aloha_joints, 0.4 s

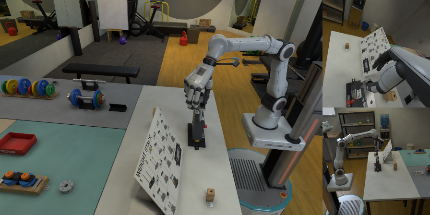R joints -25 10 78 -3 72 -50, 576 329 281, -2 -2 -100, 62 78 -3, 61, tips 25 16 178, 34 99 178, 9 99 178, -14 57 94, -30 55 84. Torso joints 407. Base. Camera 690 1161 807, 7 -83 -56, -99 -10 3
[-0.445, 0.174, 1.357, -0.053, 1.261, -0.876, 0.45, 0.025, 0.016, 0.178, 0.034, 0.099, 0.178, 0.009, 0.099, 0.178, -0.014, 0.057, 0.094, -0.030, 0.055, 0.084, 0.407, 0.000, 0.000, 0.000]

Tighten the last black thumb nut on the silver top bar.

[-0.427, 0.116, 1.399, -0.018, 1.240, -0.911, 0.08, 0.020, 0.058, 0.169, 0.034, 0.098, 0.178, 0.009, 0.099, 0.178, -0.014, 0.057, 0.094, -0.030, 0.055, 0.084, 0.408, 0.001, 0.001, 0.001]
